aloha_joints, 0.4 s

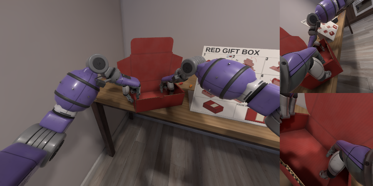R joints 119 28 -78 67 78 -58 5, 703 -89 17, 0 1 -100, 83 55 1, 33, tips 15 13 124, 15 80 125, 6 43 74, -10 40 66. L joints 90 23 -26 89 71 -89 -30, 597 70 49, 7 -14 -99, -36 92 -15, 1, tips 17 -33 123, 16 -53 125, 7 -46 61, -10 -43 56. Torso joints 269. Base. Head 6 34. Camera 212 9 349, 82 8 -56, 10 -100 0
[1.567, 0.403, -0.460, 1.554, 1.248, -1.546, -0.522, 0.01, 0.017, -0.033, 0.123, 0.016, -0.053, 0.125, 0.007, -0.046, 0.061, -0.010, -0.043, 0.056, 2.081, 0.487, -1.370, 1.165, 1.366, -1.013, 0.088, 0.35, 0.015, 0.013, 0.124, 0.015, 0.080, 0.125, 0.006, 0.043, 0.074, -0.010, 0.040, 0.066, 0.269, 0.000, 0.000, 0.000, 0.099, 0.600]

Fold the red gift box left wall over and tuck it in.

[1.548, 0.414, -0.469, 1.611, 1.207, -1.517, -0.530, 0.00, 0.018, -0.054, 0.116, 0.020, -0.031, 0.115, 0.007, -0.045, 0.063, -0.010, -0.043, 0.056, 2.071, 0.491, -1.375, 1.169, 1.359, -1.004, 0.090, 0.35, 0.015, 0.012, 0.125, 0.015, 0.078, 0.125, 0.006, 0.043, 0.074, -0.010, 0.040, 0.066, 0.269, 0.000, 0.000, 0.000, 0.098, 0.600]
